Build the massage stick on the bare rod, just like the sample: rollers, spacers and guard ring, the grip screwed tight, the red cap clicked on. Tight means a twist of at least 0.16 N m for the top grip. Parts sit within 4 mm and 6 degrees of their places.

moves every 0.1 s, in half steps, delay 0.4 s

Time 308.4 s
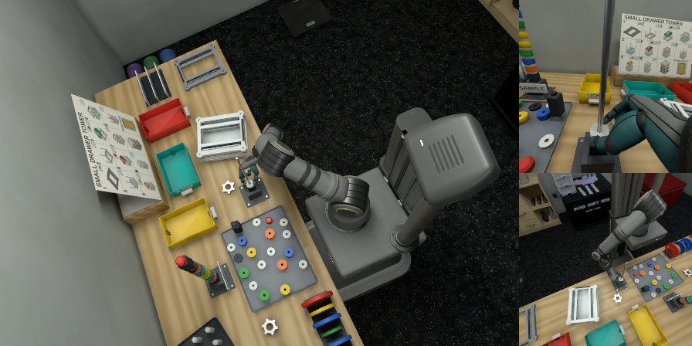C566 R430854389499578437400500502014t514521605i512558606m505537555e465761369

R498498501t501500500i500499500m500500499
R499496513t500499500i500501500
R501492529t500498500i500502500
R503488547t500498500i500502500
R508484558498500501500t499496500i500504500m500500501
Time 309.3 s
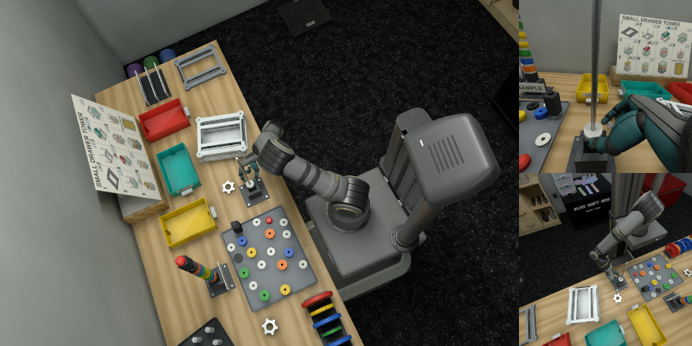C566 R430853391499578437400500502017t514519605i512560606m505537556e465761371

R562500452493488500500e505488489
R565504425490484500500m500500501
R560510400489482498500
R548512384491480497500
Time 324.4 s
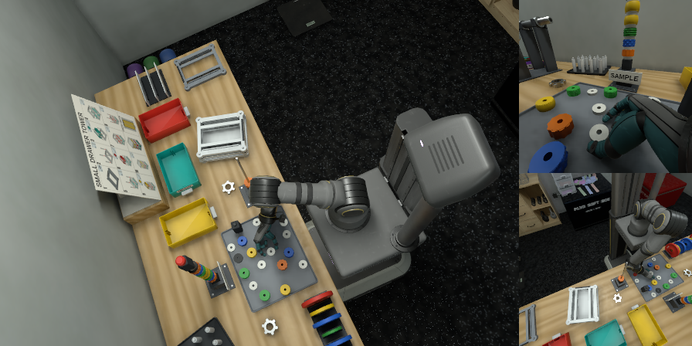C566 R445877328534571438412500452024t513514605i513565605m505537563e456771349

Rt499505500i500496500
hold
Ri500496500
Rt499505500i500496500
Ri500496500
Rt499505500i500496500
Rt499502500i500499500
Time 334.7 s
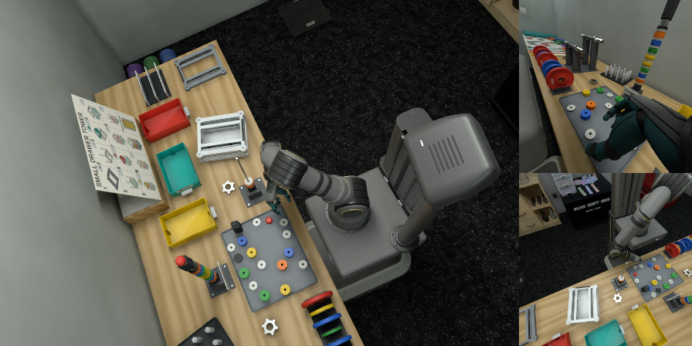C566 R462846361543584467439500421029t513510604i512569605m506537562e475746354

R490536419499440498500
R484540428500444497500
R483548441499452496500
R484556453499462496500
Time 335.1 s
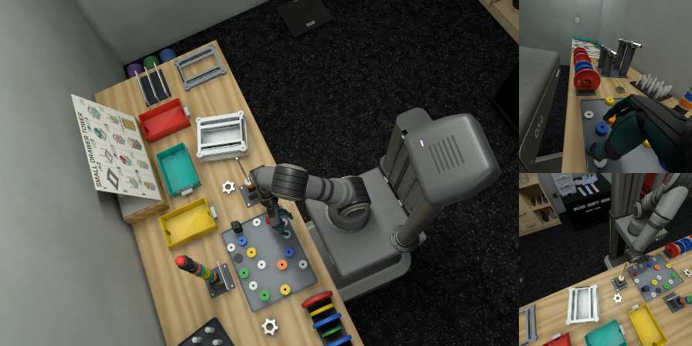C566 R466851342551585489478500403029t513510604i512569605m506537562e475746344

R488564469499474498500
R495566482500486500500
R497556492
R498540497500498500500
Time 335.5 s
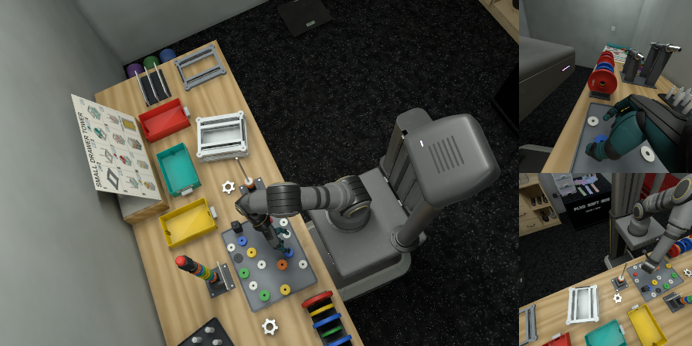C566 R463857330553584507512501401029t513510604i512569605m506537562e470753335

R500522500
R498510501
hold
hold
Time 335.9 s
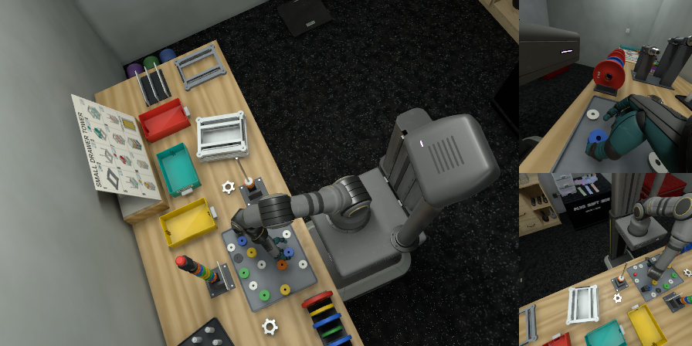C566 R462867326553584513523500403029t513510604i512569605m506537562e464763331

hold
R500504497e500504493
R501512494e498510490
R503520493
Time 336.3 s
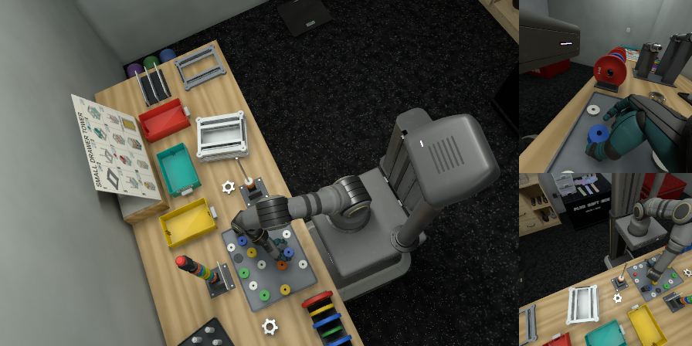C566 R462871326553584513524500403029t513510604i512569605m506537562e463765331

R502524496
R500520497
R500516500
hold
hold
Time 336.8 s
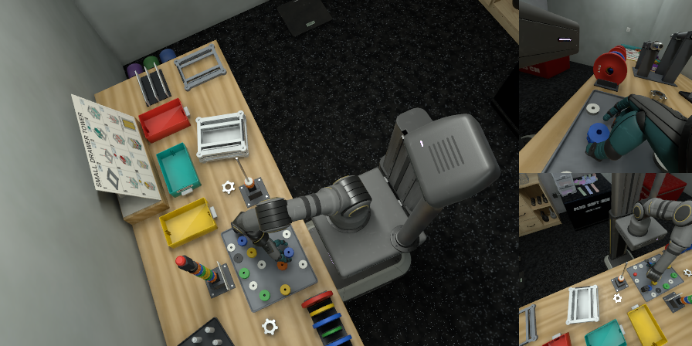C566 R462873325553584513524500403029t513510604i512569605m506537562e462766330

hold
R498500501
hold
hold
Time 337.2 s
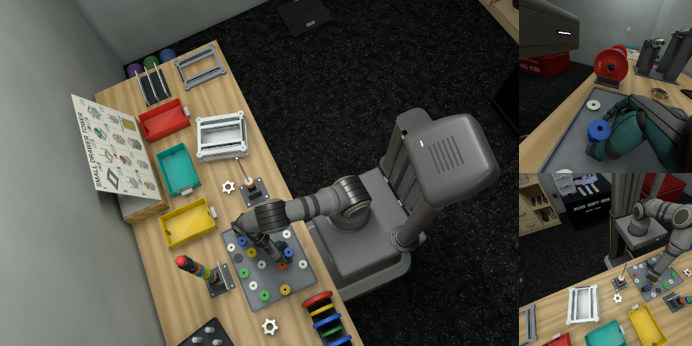C566 R462876325553584513524500403029t513510604i512569605m506537562e461769330

Rt499505500i500495500
hold
Ri500495500
Rt500504500i500495500
Rt500504500i500495500
Rt501500500i500499500
Rt501504499i501495499
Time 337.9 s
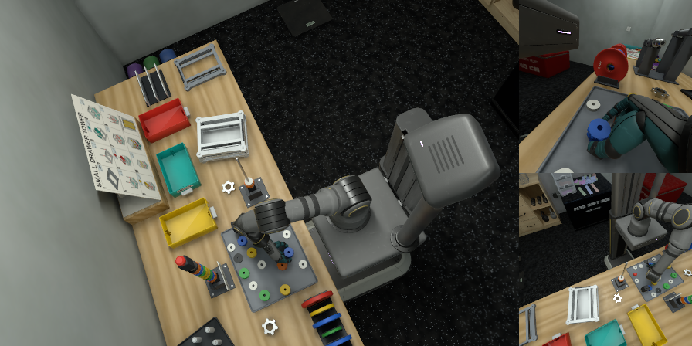C566 R462876325553584513524500403024t512514604i512564605m506537562e461769330

Rt501509498i502490498m500500497
Rt500513498i501488498
Ri501489498
Rt501513498i501488498m500500497
Rt501512498
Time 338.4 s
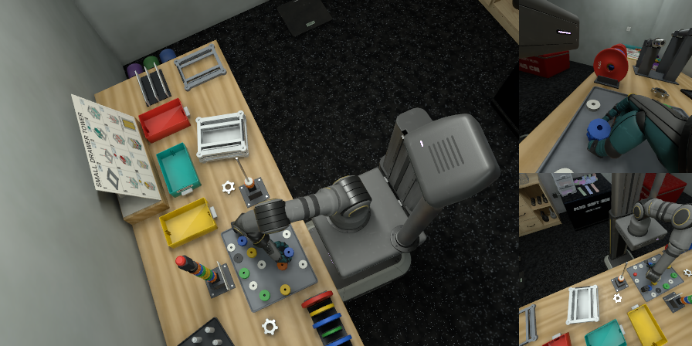C566 R462876325553584513524500403021t513515604i513562605m506537562e461769330

Rm500500497
Rm500500497
hold
hold
R500484500m500501498
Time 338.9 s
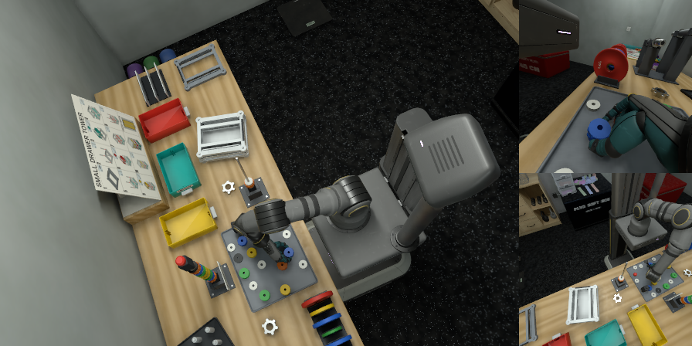C566 R462876325553584513524500403020t512517604i513561605m506537558e461769330

R501464502500502500500
R505434507500508500500
R509412516500516500500
R514394531500532500500e554412533
R519386545500546500500e568406545
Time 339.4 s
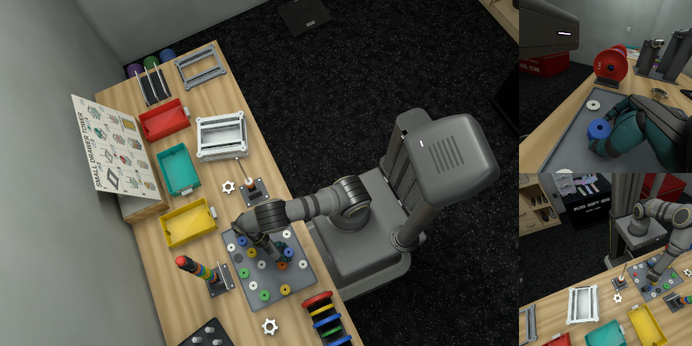C566 R462875325553584513524500403020t512517604i513561605m506537554e461769330

R518386558499558498500e575408555
R514390566499562498500
R503394574499564498500
R492394579499564498500
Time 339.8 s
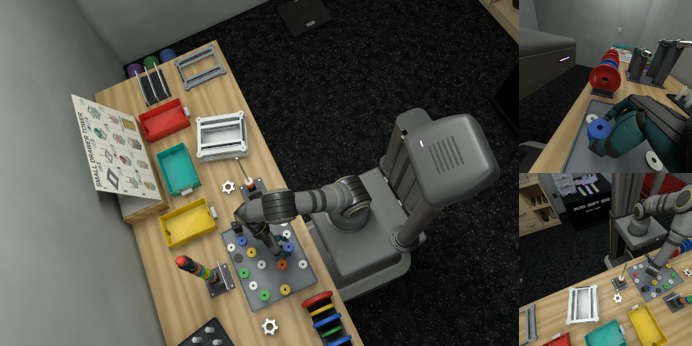C566 R464860328554584507512501401020t512517604i513561605m506538553e468757333

R479396585499560498500
R467398589499558498500
R454402591500556497500
R444404590500552497500
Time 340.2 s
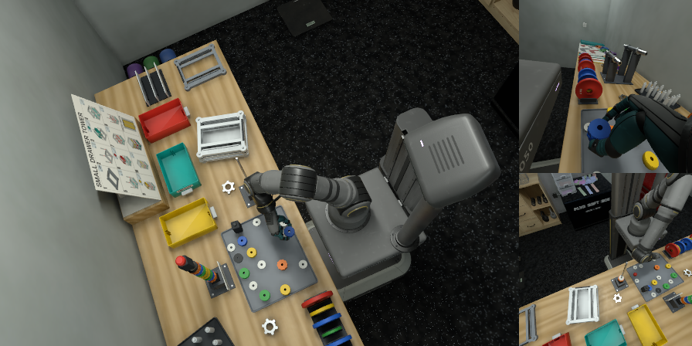C566 R465841339552584487476500403020t512517604i513561605m506538553e481742343

R437406588499550498500
R434408587500550500500
R430408585500550500500
R429408584500550500500
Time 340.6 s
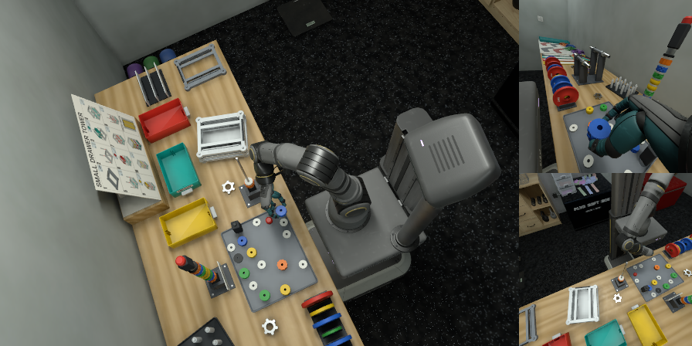C566 R460824353545584469444500417020t512517604i513561605m506538553e494735351

R428408582500554500500
R428408579500556500500
R434410573500560500500
R439416567500560500500
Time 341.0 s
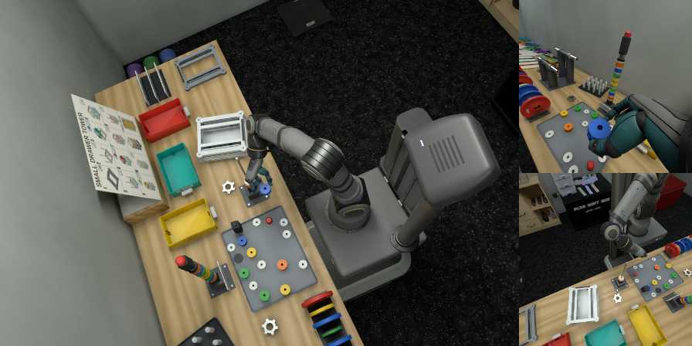C566 R449808368534584458422500437020t512517604i513561605m506538553e497734354

R452428553500558500500
R463444541501552502500
R475464527501542502500
R484484516501532502500
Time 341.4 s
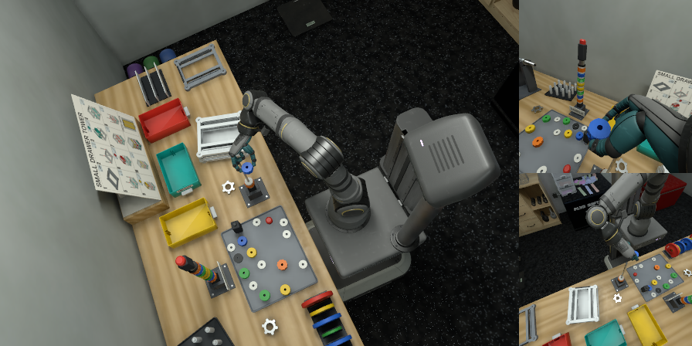C566 R438794379521584450408500462020t512517604i513561605m506538553e497734356

R490510510500522500500
R493528505500514500500
R497536502
R498530501
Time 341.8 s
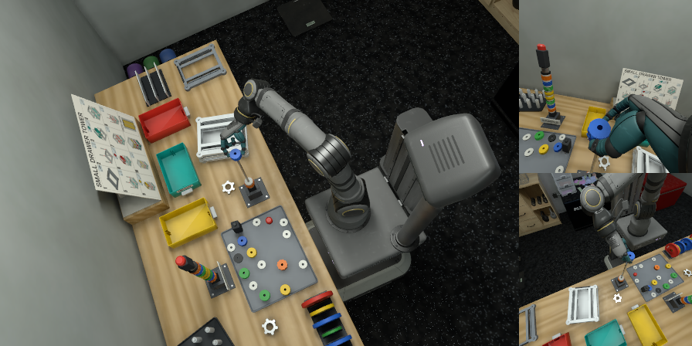C566 R431784387505584446400500492020t512517604i513561605m506538553e501733356

R497520500
hold
hold
R500500500
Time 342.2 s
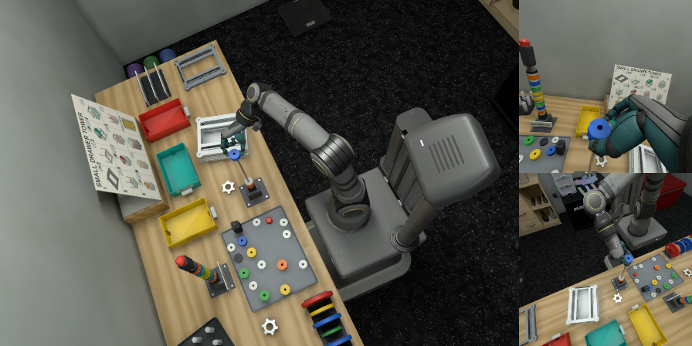C566 R429787389499584446400500502020t512517604i513561605m506538553e504733356

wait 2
R499502498
R499504498t502512498
R499508498e489502495
R499512498
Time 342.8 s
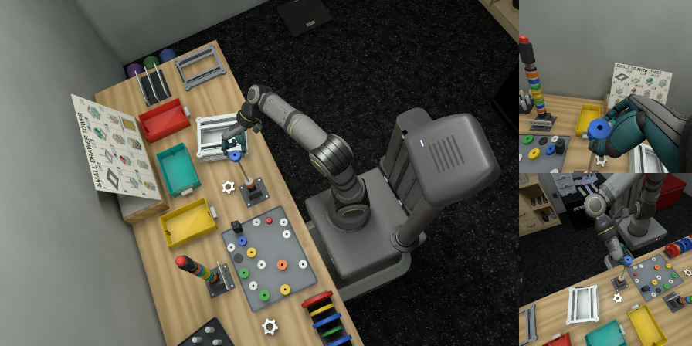C566 R429790389499584446400500502020t512517604i513561605m506538553e503733356

R497518500
R498522501
R498530501
R500540500
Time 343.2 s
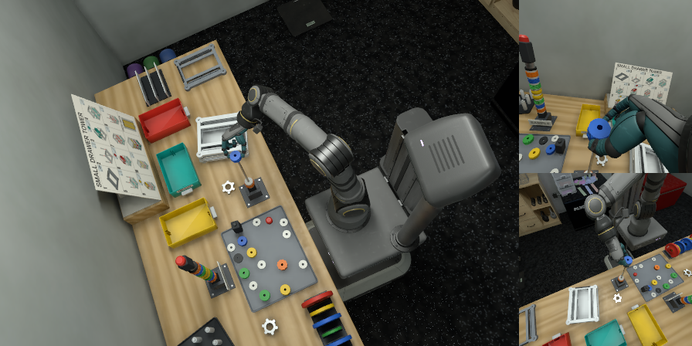C566 R430790388499584446400500502020t513516604i513561605m506538553e503733356

R499560498
R499580498
R497604500
R498622501
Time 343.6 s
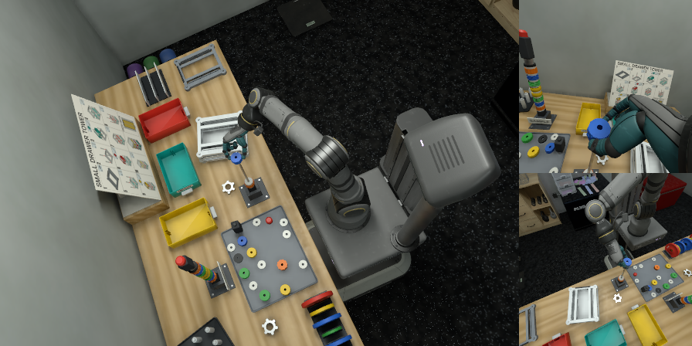C566 R429795388499584446400500502020t513516604i513561605m506538553e500733355

R498636501
R500640500
R502630499
R502612499e432554521
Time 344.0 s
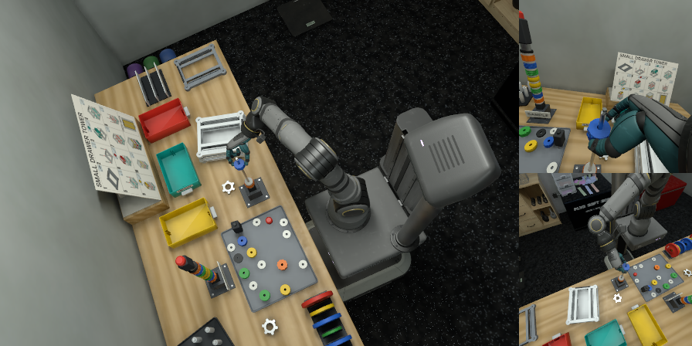C566 R429809388499584446400500502020t513516604i513561605m506538553e494735356

R502588499
R500568500
R500546500
R500530500
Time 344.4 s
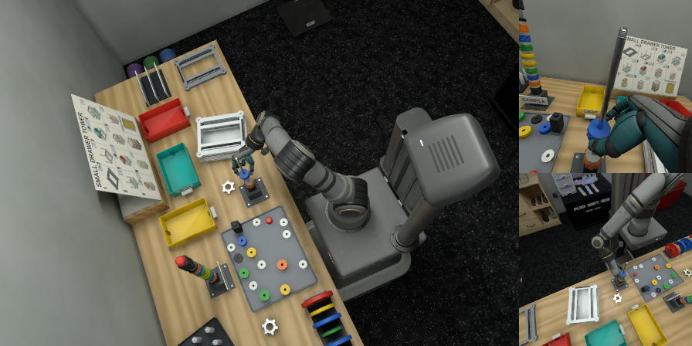C566 R429831388499584445400500502020t513516604i513561605m506538553e480743359

hold
hold
hold
hold
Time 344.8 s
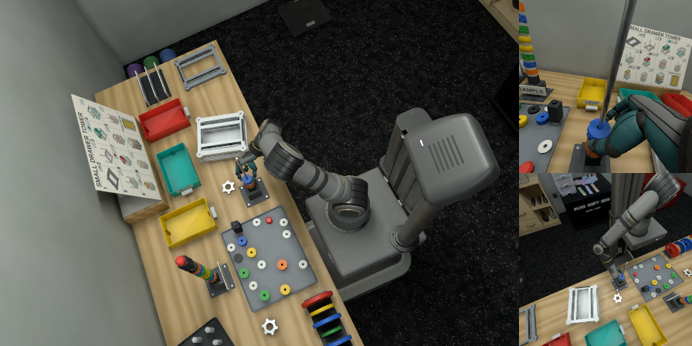C566 R429842388499584445400500502020t513516604i513561605m506538553e472750362

Rt500506499i500494499
R498498501t499500500i500499500
R499496516t500499500i500501500
R497492531t500499500i500502500
R493484549498498501500t500498500i500502500
R486474556497494500500t500497500i500504500m500500501
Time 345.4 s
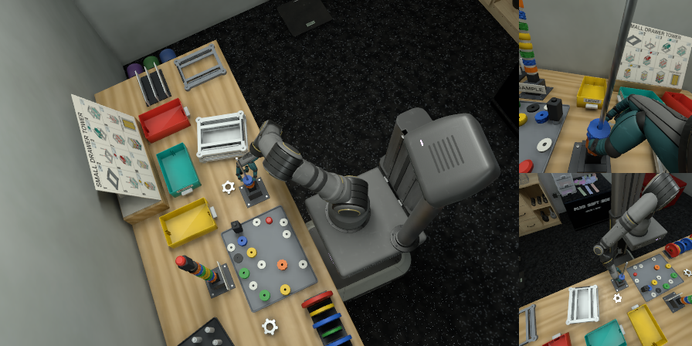C566 R429844388499584446400500502021t513516604i513561605m506538553e471751362

R470462548496488501500t500496500i500505500m500499504
R454454532494484499500m500498506
R431442506493476500500m500499506
R415434483492470499500m500500505
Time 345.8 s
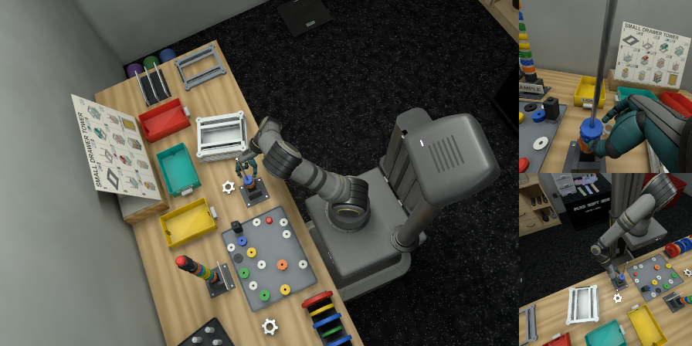C566 R429843393499584446400500502023t513515605i512564606m506538553e471752365

R404430457492464499500e476528497
R402432436492462499500
R411440414494464499500m500500501
R421450397496466501500
